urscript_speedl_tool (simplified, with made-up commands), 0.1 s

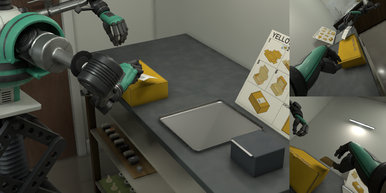R -57 716 1595, 51 41 75, 21 -91 35, 21, tips 15 28 124, 24 65 125, 6 64 125, -10 41 66, -21 39 60. L -144 708 1908, 20 95 -22, -63 30 71, 4, tips 15 -37 124, 21 -56 126, 4 -56 125, -12 -57 122, -27 -59 109. Base. Camera 1679, -2 45 89, 100 3 0

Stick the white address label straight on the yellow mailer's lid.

right: speedl(in_tool([0.056, 0.016, 0.037, 0.02, -0.29, 0.08]), a=5)
right: rq_move(198)
right: set_thumb([0.000, 0.000, 0.000])
right: set_index([0.000, 0.000, 0.000])
right: set_middle([0.000, 0.000, 0.000])
right: set_ring([0.000, 0.000, 0.000])
right: set_little([0.000, 0.000, 0.000])
left: speedl(in_tool([-0.009, -0.055, 0.028, -0.08, -0.01, 0.09]), a=5)
left: rq_move(243)
left: set_thumb([0.000, 0.000, 0.000])
left: set_index([0.000, 0.000, 0.000])
left: set_middle([0.000, 0.000, 0.000])
left: set_ring([0.000, 0.000, 0.000])
left: set_little([0.000, 0.000, 0.000])
set_base([0.000, 0.000, 0.00])
